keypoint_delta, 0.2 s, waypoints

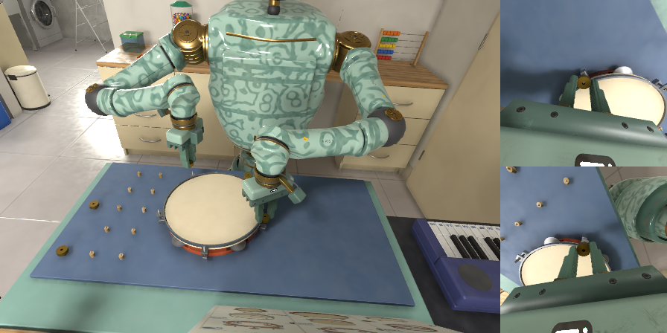R -157 493 639, 0 100 0, 39 0 92, 22. L 62 522 464, 0 100 -1, -89 0 -46, 24. Base. Camera 603, 3 62 78, 100 -5 0

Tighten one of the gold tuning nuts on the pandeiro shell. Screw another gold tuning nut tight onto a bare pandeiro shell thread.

R500501500504499508496499491 L500500500521500510479500488
